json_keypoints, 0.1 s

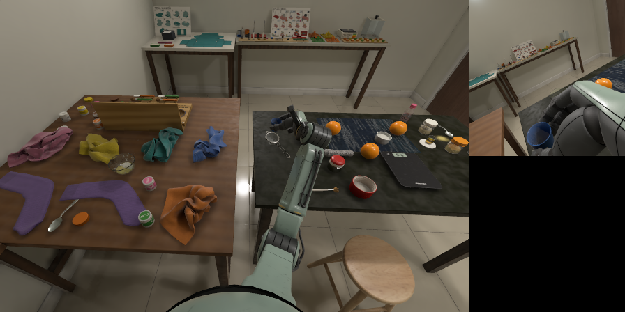R 813 -179 169, 56 59 -58, 72 -69 0, 31, tips 20 28 149, 32 79 150, 8 78 150, -13 51 67. Base. Head 0 44. Camera 112 0 666, 72 0 -70, 0 -100 0
{"arm": {"points": [745.9, -250.4, 238.1, 794.7, -161.7, 168.8, 831.9, -197.1, 168.8], "thumb": [20.1, 28.0, 148.7], "index": [31.5, 79.0, 150.3], "middle": [8.4, 77.9, 149.9], "ring": [-13.5, 51.2, 67.0]}, "base": [0.0, 0.0, 0.000], "head": [0.001, 0.769]}

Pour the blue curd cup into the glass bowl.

{"arm": {"points": [728.1, -294.1, 238.0, 792.1, -217.8, 168.7, 815.3, -245.9, 168.6], "thumb": [22.2, 42.7, 145.4], "index": [29.8, 70.0, 148.4], "middle": [8.2, 74.7, 148.8], "ring": [-13.4, 51.3, 66.9]}}
